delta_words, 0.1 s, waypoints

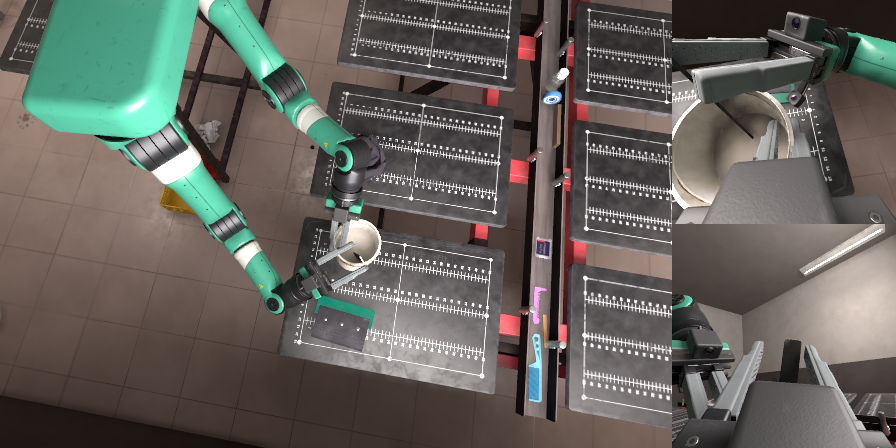R 43 856 148, 76 -56 33, 51 18 -84, 49. L 2 937 190, -13 75 -64, -97 3 24, 12. Base. Camera 1117, 0 97 25, 100 0 0

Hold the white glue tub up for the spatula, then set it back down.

R left 21 up 5 near 10 tipaway 0 open 5 L right 1 up 2 tipright 1 close 12 B500500500
